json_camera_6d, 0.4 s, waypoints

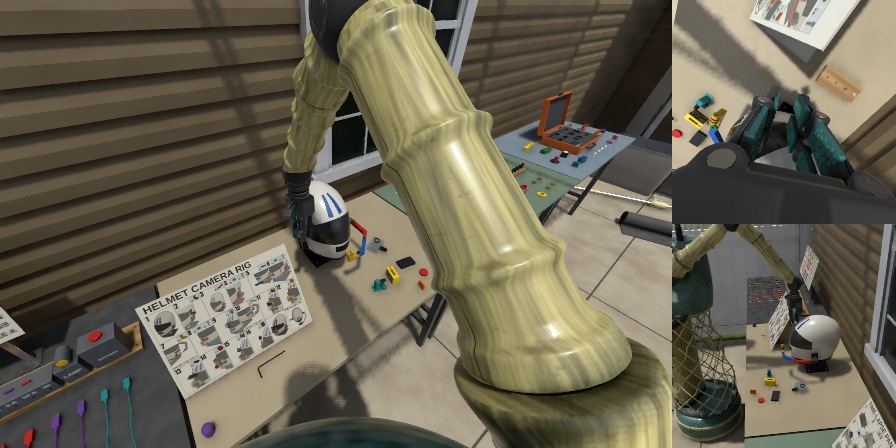R -113 29 890, -1 78 63, -79 -39 48, 21. Base. Head -15 40. Camera 1685, 0 -77 -64
{"arm": {"position": [-0.113, 0.029, 0.890], "rotation": [-0.615, 0.489, -0.618, -0.788, -0.391, 0.476], "gripper": 0.021}, "base": [0.000, 0.000, 0.000], "head": [-0.258, 0.699]}

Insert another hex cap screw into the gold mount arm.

{"arm": {"position": [-0.213, 0.049, 0.993], "rotation": [-0.700, 0.450, -0.554, -0.714, -0.452, 0.535], "gripper": 0.021}, "base": [0.000, 0.000, 0.000], "head": [-0.257, 0.699]}
